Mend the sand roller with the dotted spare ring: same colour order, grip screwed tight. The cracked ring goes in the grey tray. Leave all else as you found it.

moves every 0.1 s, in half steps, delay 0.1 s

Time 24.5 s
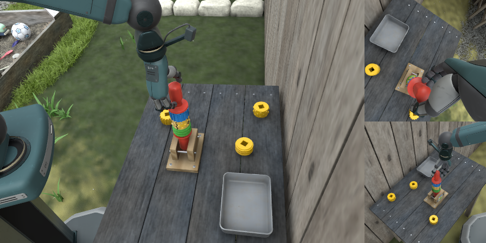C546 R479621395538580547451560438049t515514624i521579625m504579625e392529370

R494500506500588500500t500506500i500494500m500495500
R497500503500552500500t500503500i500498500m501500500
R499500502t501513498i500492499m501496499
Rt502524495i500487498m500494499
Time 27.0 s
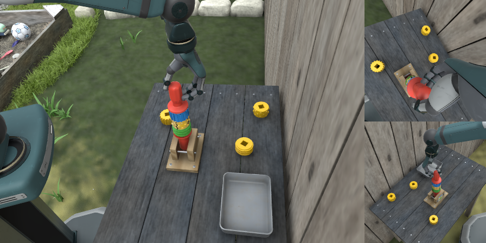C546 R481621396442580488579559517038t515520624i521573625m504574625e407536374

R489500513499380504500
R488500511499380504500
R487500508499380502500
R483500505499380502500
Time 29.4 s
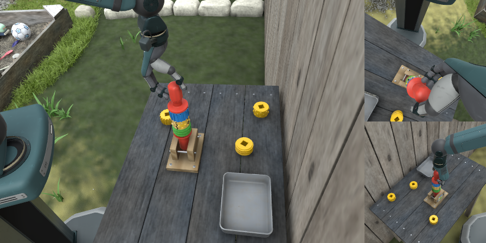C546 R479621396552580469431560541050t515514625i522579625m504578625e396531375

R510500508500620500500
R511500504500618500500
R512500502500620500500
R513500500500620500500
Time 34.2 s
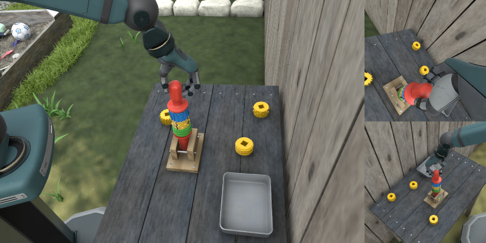C546 R480620397471595494593530522028t514526623i521569625m503570624e390528370

R500492500t503522494i499484496
Rt502519495i500486497m501493498
R500500500500500500500t502516496i500487497m501494498
R500500500t502514497i499489497
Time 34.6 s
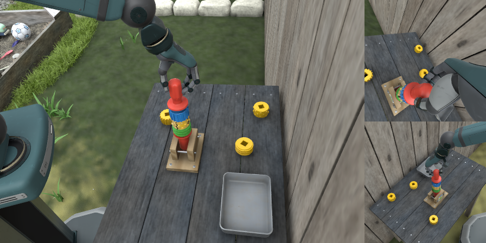C546 R480619397472596493593529523028t514526623i522570625m504570625e389528370

R500496500t502511498i499492498m501495499
R501478498t502510498m500496499
R498458493500502500500
R495454471500508500500
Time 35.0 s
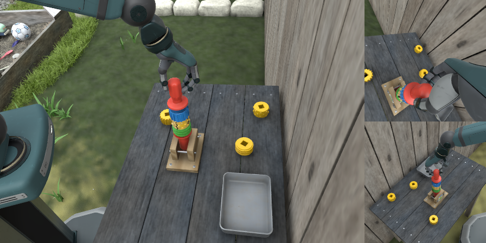C546 R480616396472596493593529523029t514525624i522569625m504569625e388528369

R494468443500516500500
R492502413503524499500t501514497i499489497m501494498
R490534390501530498500
R488556382501532498500
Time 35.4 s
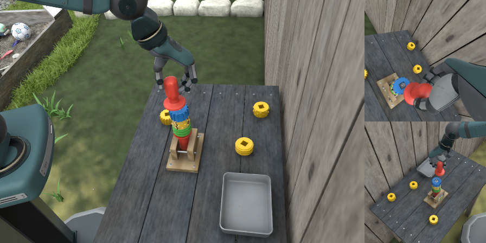C546 R479613383472596498595528511029t514525624i522569625m504569625e383526366

R490572384501532498500
R492590402501526498500
R492606419501522498500
R494620443500516500500
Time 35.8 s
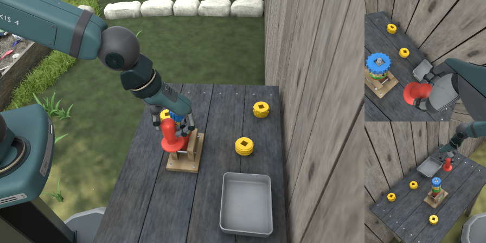C546 R477626364473596504596527492029t514525624i522569625m504569625e385527363

R496628463500508500500
R498634480
R498630493
R499610497
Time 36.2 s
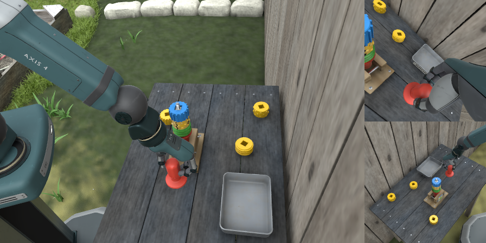C546 R476656356473596506595528485029t514525624i522569625m504569625e405534360

R499582497
R498554499
R500536500t501510498i499492498m500495498
R500518500t500503500i500497500m500498500
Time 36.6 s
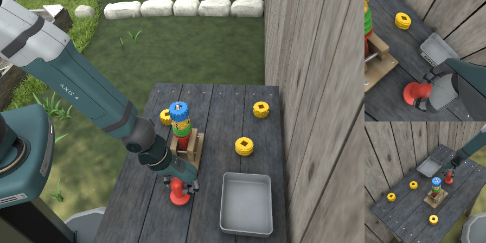C546 R476671356473596506595527485029t514525624i522569625m504569625e414539359

Rt500499500i500501500m500501500
Rt500497500i500504500m500504500
Rt500495500i500506500m500506500
Rt501489500i500511500m500511500
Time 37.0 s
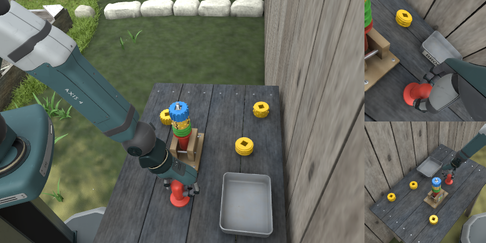C546 R476673356473596506595527485032t514523624i522571625m504570625e415540358

Rt501491500i500508500m500508501
Rt501494500
hold
hold
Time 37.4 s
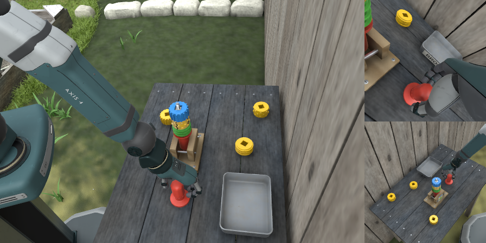C546 R476673356473596506595527485052t515513624i522580625m504580626e415540358

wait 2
R500478500
R500452500
R501422504501500498500
R500398511501498498500t500495500i499505500m500505500
